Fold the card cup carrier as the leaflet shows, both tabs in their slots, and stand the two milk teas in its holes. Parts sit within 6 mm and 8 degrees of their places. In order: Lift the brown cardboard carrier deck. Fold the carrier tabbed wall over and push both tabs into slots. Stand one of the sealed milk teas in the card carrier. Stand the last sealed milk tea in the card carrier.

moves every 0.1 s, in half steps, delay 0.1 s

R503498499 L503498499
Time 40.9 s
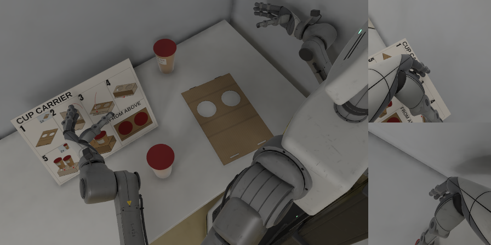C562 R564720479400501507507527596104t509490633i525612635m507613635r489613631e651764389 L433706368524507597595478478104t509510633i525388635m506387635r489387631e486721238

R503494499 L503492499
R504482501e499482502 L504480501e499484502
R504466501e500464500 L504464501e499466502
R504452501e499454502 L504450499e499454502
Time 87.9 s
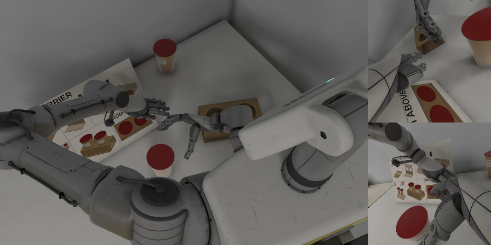C562 R488753365438558448436500577104t509488631i525616632m506617632r489618629e624737358 L456768394492600497407491465040t530396601i529345604m505335610r481343605e406664325

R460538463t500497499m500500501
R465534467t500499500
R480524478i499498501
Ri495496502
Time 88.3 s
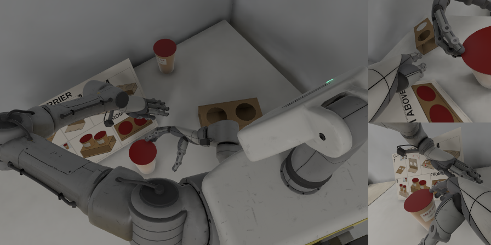C562 R480759359436558450437498577104t508486631i530621630m506617633r489617629e614742348 L456768394492600497407491465040t530396601i529345604m505335610r481343605e406664325

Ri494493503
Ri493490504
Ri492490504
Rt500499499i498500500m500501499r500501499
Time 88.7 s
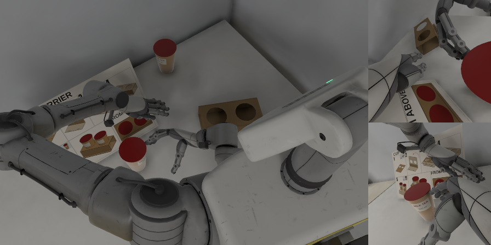C562 R479761358436559450437498578104t508486631i526616633m506617633r489617629e613743346 L456768394492600497407491465040t530396601i529345604m505335610r481343605e406664325

R519482511t500496497i500507496m500504497r500504497
R539464528i502507496e534482550
R552452539e547474561
R553452542e546472556
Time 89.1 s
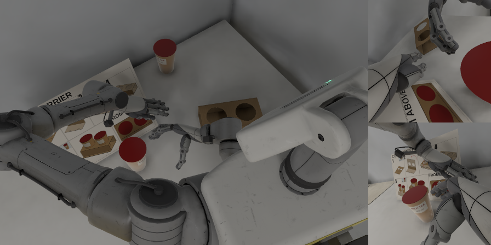C562 R482758361437559449437499578104t508483629i524619631m506620631r489620627e617742350 L456768393492600497407491465040t530396601i529345604m505335610r481343605e406664325

R551452541r500501500e546468552
R549454536e544466551
R534466524500498500500e530476536
Re511488518
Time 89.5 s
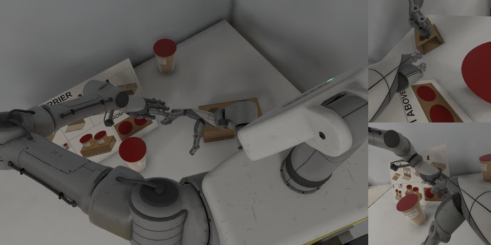C562 R494747370437559449437499578104t508482628i525620630m506621630r489622626e627735360 L456768394492600497407491465040t530396601i529345604m505335610r481343605e406664325

R504496499
L501498498
R498498499
R475500504
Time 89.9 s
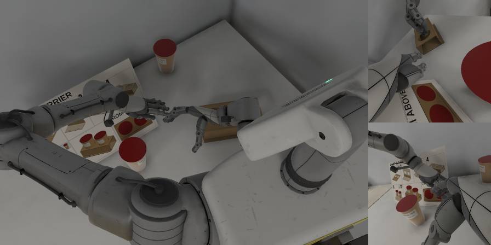C562 R495746371437559449436500577104t508482628i525620630m506621630r489622626e629734362 L456768394492600497407491465040t530396601i529345604m505335610r481343605e406664325

R447500513
R428498518
R426498519
R426498517
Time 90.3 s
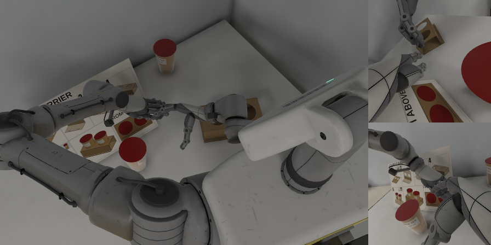C562 R483746374438559448436500577104t508482628i525620630m506621630r489622626e619735365 L456768394492600497407491465040t530396601i529345604m505335610r481343605e406664325

R431498516
R451498513
Rm501510498r499509497
Rm502516498r499514496
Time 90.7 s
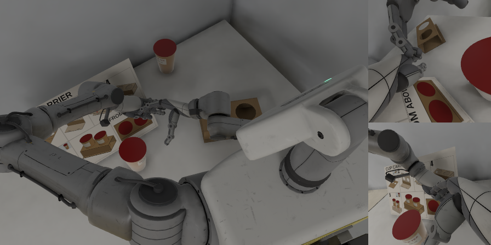C562 R473746377436559451439499579104t508482628i525620630m505608632r489610630e606736366 L454769394495600496407494463039t530396601i527346606m505335610r481343605e406665324

Ri500501500m502519497r499517495 Li503499498
Ri500502500m503522496r499519494 Li503498498
Rm503523495r498520493 Li504498497
Rm503524494r498521492
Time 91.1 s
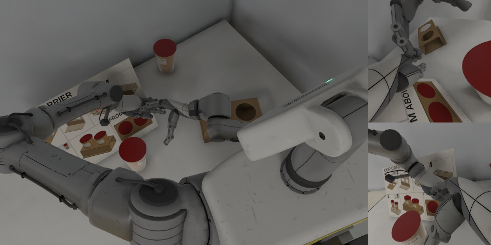C562 R473745377435560454441498581104t508481628i525621630m505611633r490613630e606738364 L454768394498600494408496462039t530396601i527346605m505335610r481343605e406666323

Ri500498501m503520496r498517494 Li504498498
R471522486t500503502i500495502m501508499r498506499
R449546465t500504501m501504499r498502500 Li504498498
R433562449t500517504i499489503m501499500 Li504499498
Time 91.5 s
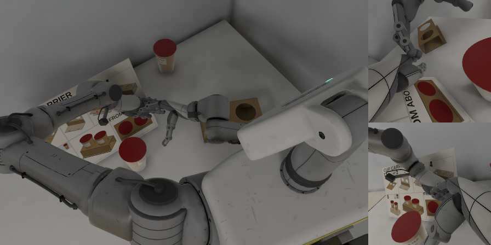C562 R471747377434560455442497581104t508483629i525618632m506611634r490615630e605738362 L453769394497600495407495463040t530396601i529344604m505335610r481343605e406666323

R518480515500500500500t500501501i500499501m500506499 L494496498499500502500i503499498
R544460532t499505502i500498501m499502500r500501500
Rt499519504i500491503m499498501 L494498500i500500499
Rt500536503i499480504m500490501 Li499498497
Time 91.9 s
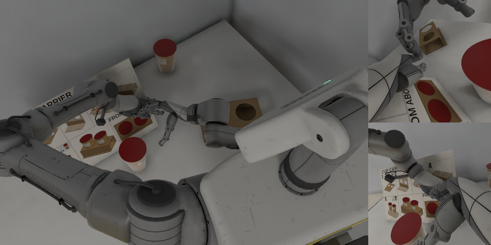C562 R471746376432560458444496583104t509490632i525614633m506614634r489616630e604741356 L453769394500600493408498462039t530396601i532346606m505335610r481343605e406668323

Rt500533501i499482503 Li498497496
R510496491498500499500t497478495i500513496m500508498
R531488479498508499500t495464494i501522494m500514497r500505497e523508476 Li499497495
R546484469498514499500r500505497 L500484500i500496494
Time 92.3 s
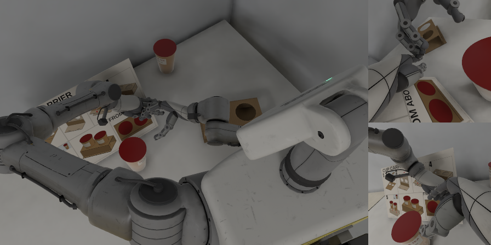C562 R472746377433560456443497582070t513517635i524599637m507607634r489616630e604740359 L453769394498600494407496463039t530396601i529347607m505335610r481343605e406667323

R547486468496516499500r500502498 L495456509i500497497
R530494474496516501500m500501500 L487434513i500497496
R505502485496516501500 L483426513
R487510495498516499500 L485426520i500500499
